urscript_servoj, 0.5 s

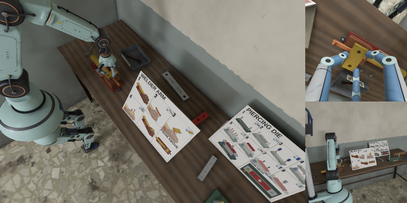R joints 12 14 111 1 46 -106, 417 -94 123, 0 -2 -100, -7 100 -2, 49, tips 0 -29 151, 30 17 147, -29 17 147. Torso joints 262. Base. Camera 213 -737 930, 32 36 -88, 81 -59 6
servoj([0.2061, 0.2505, 1.9396, 0.0149, 0.8027, -1.8506])
rq_move(167)
set_thumb([0.000, -0.029, 0.151])
set_index([0.030, 0.017, 0.147])
set_middle([-0.029, 0.017, 0.147])
set_torso([0.262])
set_base([0.000, 0.000, 0.0000])

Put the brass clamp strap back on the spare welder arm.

servoj([0.2020, 0.2653, 1.9462, 0.0134, 0.7808, -1.8459])
rq_move(193)
set_thumb([0.000, -0.013, 0.146])
set_index([0.028, 0.006, 0.145])
set_middle([-0.028, 0.007, 0.145])
set_base([0.000, 0.000, 0.0003])
